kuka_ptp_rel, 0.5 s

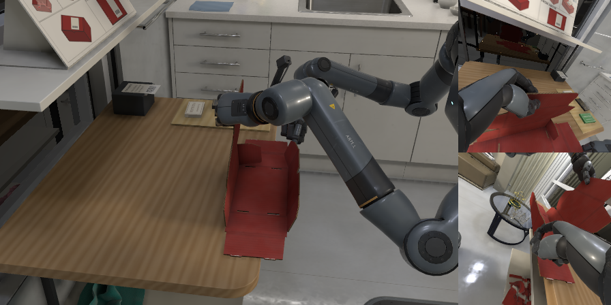R joints 1 36 2 113 81 -82 -54, 480 -232 796, 6 23 -97, 30 93 24, 0, tips 35 77 95, 29 110 121, 6 40 65, -13 37 59. L joints 34 31 -18 112 54 -65 66, 623 33 1026, -2 -82 -57, -100 0 4, 0, tips 18 -44 121, 24 -57 124, 6 -59 124, -14 -60 121. Torso joints 586. Base. Camera 529 997 1487, 10 -85 -51, -99 -12 1

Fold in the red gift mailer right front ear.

R: PTP_REL {A1 17.16, A2 -0.68, A3 -9.20, A4 -12.37, A5 1.08, A6 -6.06, A7 2.91}
L: PTP_REL {A1 -0.07, A2 0.04, A3 0.06, A4 0.13, A5 0.02, A6 -0.02, A7 0.02}
